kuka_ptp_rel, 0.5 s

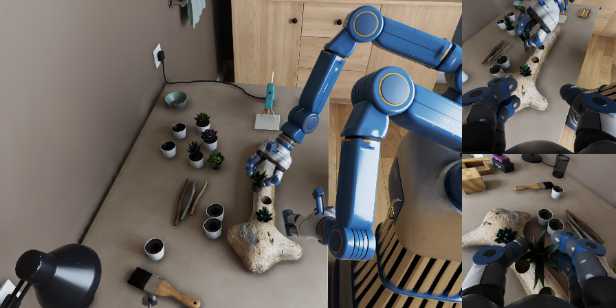R joints 1 63 11 97 136 19 -105, 595 70 156, 53 63 -57, 80 -59 8, 30, tips 0 -26 116, 16 25 117, -16 27 118. L joints -18 65 -76 114 95 96 -70, 454 249 221, 40 -69 -60, -88 -48 -3, 56, tips 0 40 116, 16 -38 117, -15 -39 117. Torso joints 220. Camera 495 864 1027, 16 -70 -69, -98 -18 -5

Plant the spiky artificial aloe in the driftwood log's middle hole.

R: PTP_REL {A1 -1.38, A2 1.57, A3 -1.84, A4 2.35, A5 -0.09, A6 3.45, A7 -1.33}
R: GRIP(15.4)
R: SET_thumb({thumb_x 0.0, thumb_y -1.1, thumb_z 0.9})
R: SET_index({index_x -0.8, index_y 1.4, index_z 0.8})
R: SET_middle({middle_x 0.3, middle_y 0.9, middle_z 0.4})
L: PTP_REL {A1 0.00, A2 -0.01, A3 -0.01, A4 0.05, A5 -0.01, A6 0.02, A7 -0.06}
L: GRIP(56.7)
